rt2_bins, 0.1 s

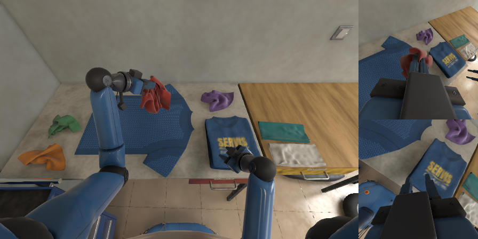R 428 -205 1000, 61 21 -76, 65 -69 32, 36. L 633 119 1217, 62 -54 -57, -66 -76 0, 6. Base. Head 0 52. Camera 106 3 1650, 62 0 -78, 0 -100 0

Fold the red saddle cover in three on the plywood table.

0 128 128 128 128 128 128 157 128 128 128 128 128 128 247 128 120 128 128 128
